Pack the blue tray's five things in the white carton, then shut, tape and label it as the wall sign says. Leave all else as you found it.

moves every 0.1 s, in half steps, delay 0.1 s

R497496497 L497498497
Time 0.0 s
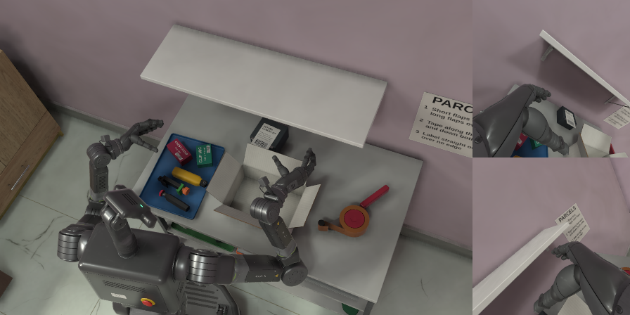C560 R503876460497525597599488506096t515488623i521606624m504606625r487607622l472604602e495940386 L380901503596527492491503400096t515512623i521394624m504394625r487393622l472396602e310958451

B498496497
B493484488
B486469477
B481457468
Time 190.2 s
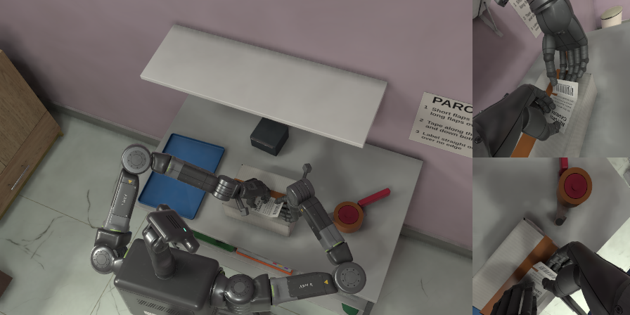C560 R490932443429564530562576481023t515528625i521565626m504567626r487566622l472568609e538898363 L470938448502600496412500452025t515473624i521433625m504433625r488432621l472431610e377857455

R504494496
R508496494
R515496492 Lt499501500
R521498489 Lm501499500
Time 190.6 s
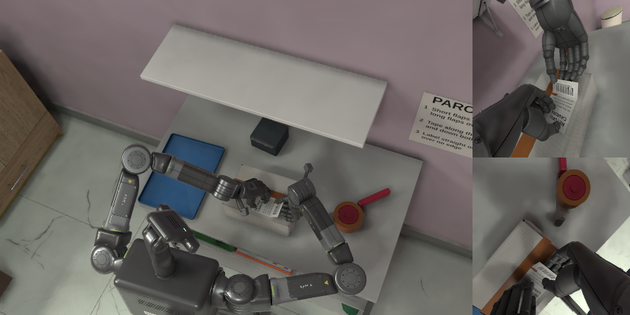C560 R492932442429564530562576481022t515528625i521565626m504566625r487566622l472568609e538898362 L470938448502600496412500452025t515473624i521433625m504433625r488432621l472431610e377857455

R533496485 Lt499502500m501499501
R547494479
R563486468499502499500
R574474457497506497500
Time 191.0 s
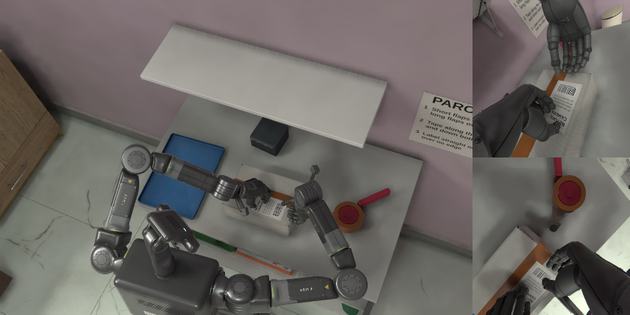C560 R499931439429564530562576481022t515528625i521565626m504566625r487566622l472568609e539897355 L470938448503600496412501452026t515474624i521433625m505433625r488432621l472431610e377857455

R580460446496510496500 Lt499501501
R586450438494512497500
R590446433493512496500
R591446432493514496500 Lm499498501
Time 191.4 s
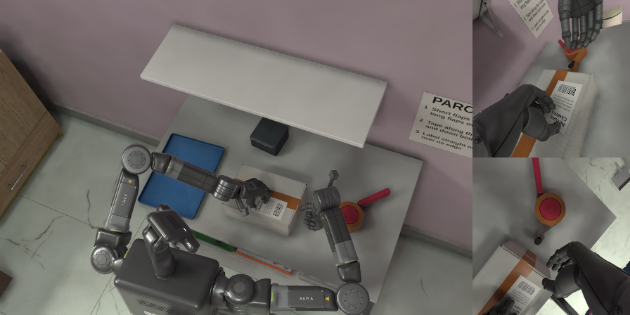C560 R515924429432566532561575474022t515528625i521565626m504566625r487566622l472568609e538895343 L470938448503600497412501452025t515473624i521433625m505433625r488432621l472431610e377857455

R577452444494512495500
R548468463496508496500
R522484482 L496508502
hold
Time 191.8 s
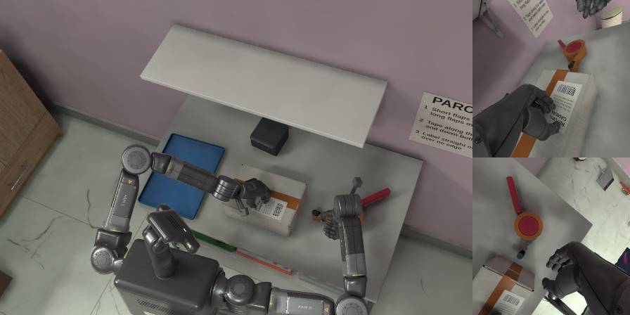C560 R528917419436569534561572468022t515528625i521565626m504566625r487566622l472568609e537893338 L470938448503600497412501452025t515473625i521433625m504433625r488432621l472431610e377857455

Lt500502500
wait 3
Lm500497501
R497498503
hold
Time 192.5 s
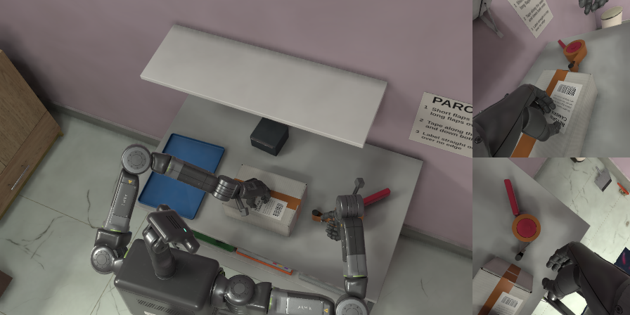C560 R529916419437570534562572468022t515528625i521565626m504566625r487566622l472568609e537893338 L470938448503600497412501452026t515474624i521433625m504433625r488432621l472431610e377857455

R499498501
Lm500497501
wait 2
Rt500495500i500505500m500505500r500505500l500505500 L497488500t499505501i500498500m500494501r500498500l501497499
Rt500489500i500511500m500510500r500510500l500511500 L503472497
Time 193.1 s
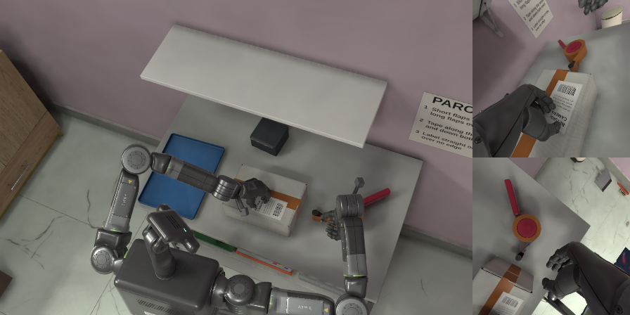C560 R529917419437570534561572468024t515528625i521566626m504566625r487567622l472569609e537893338 L470938448502600496412500452028t515475624i521433625m504432625r488432621l472430610e377857455

Rt500485500i500516500m500515500r500514500l500515500 L528468488l500498500
Rt500485500i500515500m500514500r500512500l500514500 L552478474t500499499m500501499e545522493
Rr500510500 L571490465m500503499e562554501
L577496465e564566502
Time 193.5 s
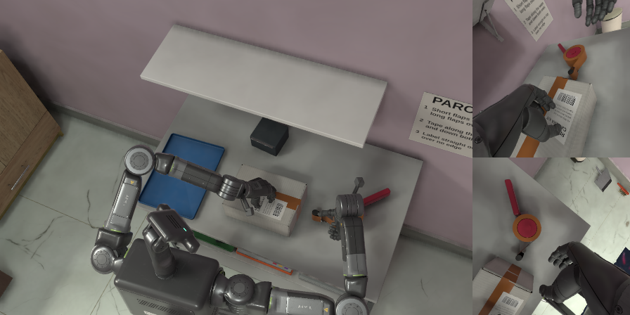C560 R529917419437570534561572468057t515511625i521583626m504583625r487582622l472586609e537894338 L479934444502600496412500452032t515477624i521431625m504429625r488430621l472428609e383860454

L560502474e557556498
L538510483e539542496
L517514491e521532501
L504518496e510534507
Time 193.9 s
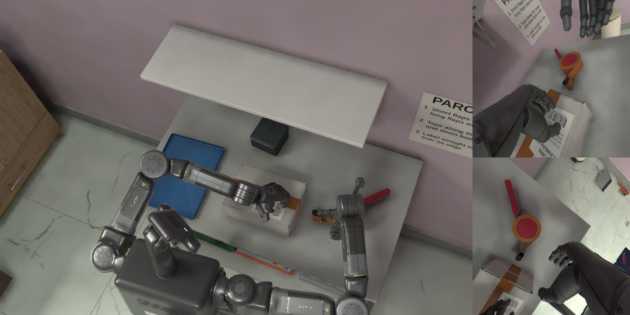C560 R529916419437570534561572468060t515509625i521584626m504584625r487585622l472587609e537893338 L488936441502600497412500452031t515476624i521431625m504430625r488430621l472428609e390868454

L497522497e506532508
L497518500e503530508
L497512500e506526505
Le502526507
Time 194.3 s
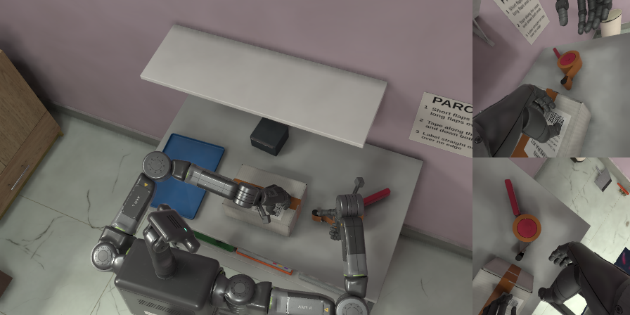C560 R529917419437570534562572468060t515509625i521584626m504584625r487585622l472587609e537894338 L488938441503600496412501452031t515477624i521431625m504431625r488430621l472428609e391874455

L494508500t501495500i500502500m500501500
L490508502e493524510
L480508506e485532516
L471508511t500496499e472542524
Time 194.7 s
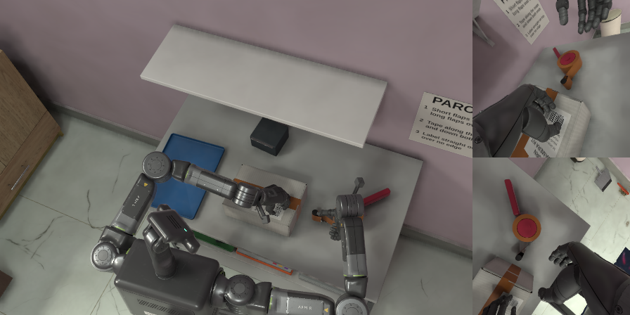C560 R529916419437569534561572468060t515509625i521584626m504584625r487585622l472587609e537894338 L487938441503600496412500452026t517473624i521433625m504431625r488430621l472428609e389878457

L462508517t498499500e470542524
L458508518t497502500i500499500e464540524
L458508516t498503501m500499501e469526518
L459508514t498504501
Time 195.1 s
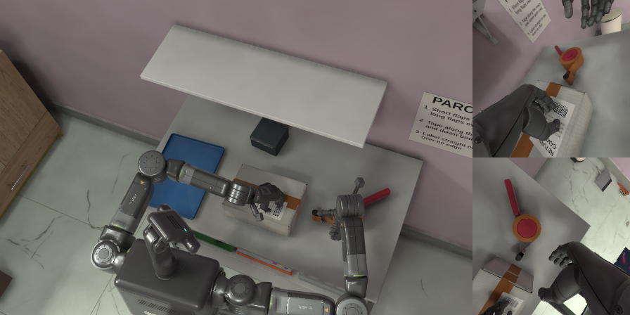C560 R529917419437570534561572467060t515509625i521584626m504584625r487585622l472587609e537894338 L481939444503600496412501452023t517470623i521432625m504432624r488430621l472428609e383884462

L459508514
L458508516t498505501
L458510516i500499500
L461510515
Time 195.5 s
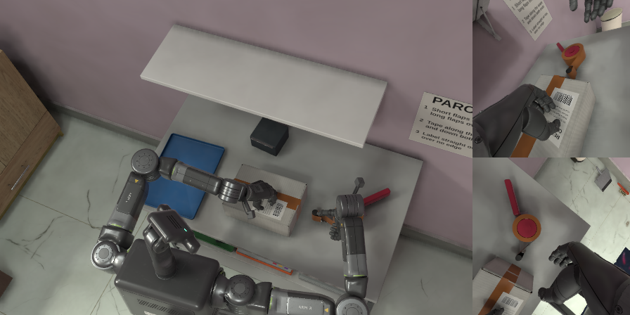C560 R529917419437569534561572468060t515509625i521584626m504584625r487585622l472587609e537894338 L474939446503600497412501452024t517470623i521432625m504431625r488430621l472428609e376884464

L471510511
hold
hold
hold
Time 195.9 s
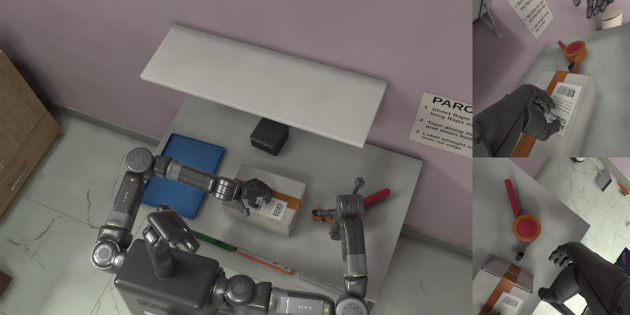C560 R529917419437569534561572468060t515509625i521584626m504584625r487585622l472587609e537894338 L472938448503600497412501452025t517471623i521431625m504431625r488430621l472428609e373885465

L494484500t498505501m500499501
L490460502t498509501i500495501m500494501r500495501l500495501
L475440506504500496500t499516501i500486501m500486501r500487501l501490501
L454436509507500490500t500520500i500481500m500484500r500483500l500483499e444468507
L430440514512500484500t500516500m500485500l501488499e417470510
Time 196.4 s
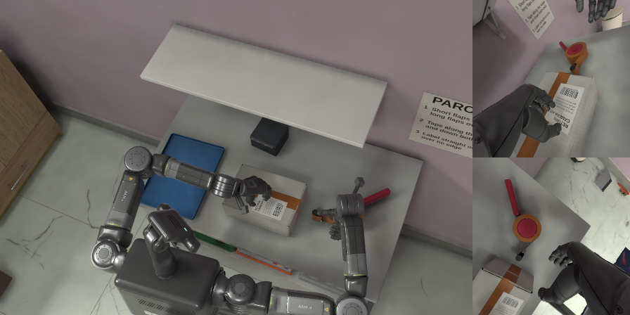C560 R529917419437569534561572468060t515509625i521584626m504584625r487585622l472587609e537894338 L469932449504600498412503452046t515483625i521422626m504422626r488422622l472420611e368880466

L416442520513500480500m500492499r500491499e400476508
L409444521516500477500l500497499
L407446523516498477500
L406446521515498478500
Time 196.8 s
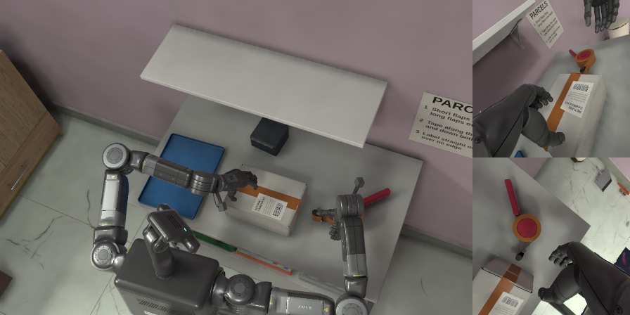C560 R529917419437569534561572468060t515509625i521584626m504584625r487585622l472587609e537894338 L454921453518598507414519453069t515495625i521411625m504411625r487410621l473411609e346877467

L413448520515500481500
L434462515511500485500
L462478508508500491500
L483492503
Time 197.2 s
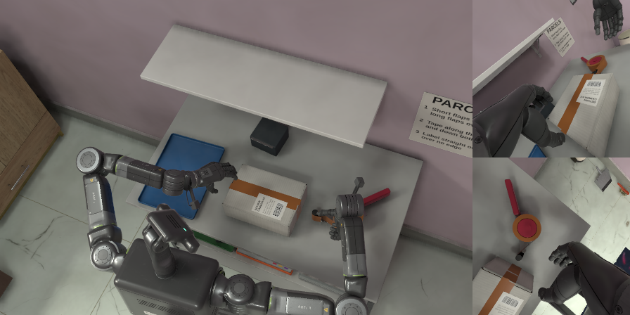C560 R529916419437570534561572468060t515509625i521584626m504584625r487585622l472587609e537894338 L440912457529594516417534455070t515496624i521411625m504411625r487410621l473411609e329879465

hold
hold
hold
hold
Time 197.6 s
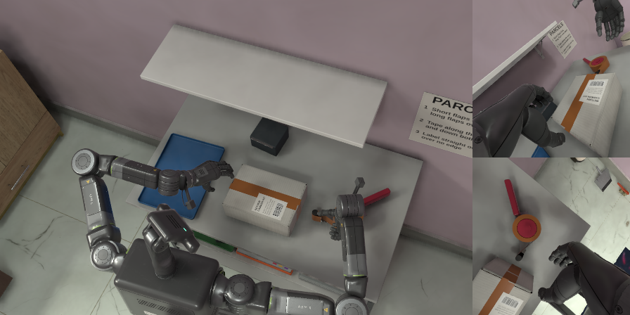C560 R529917419437569534561572467060t515509625i521584626m504584625r487585622l472587609e537894338 L439912458530594517418535455070t515496624i521411625m504411625r487410621l473411609e328879464

hold
L499498499
hold
hold
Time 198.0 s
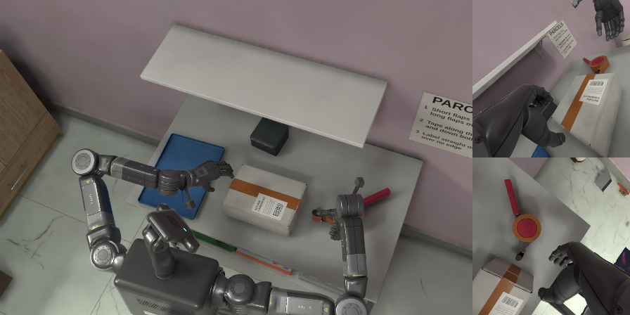C560 R529917419437570534561572468060t515509625i521584626m504584625r487585622l472587609e537894338 L439912458530594517418535455070t515496624i521411625m504411625r487410621l473411609e329879464

hold
hold
hold
hold
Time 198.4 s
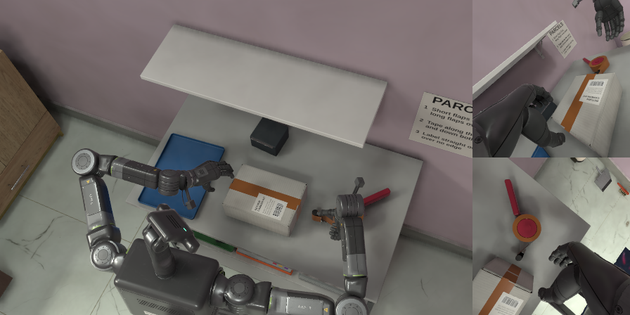C560 R529917419437570534561572468060t515509625i521584626m504584625r487585622l472587609e537894338 L439912458530594517418534455070t515496624i521411625m504411625r487410621l473411609e329879464

done
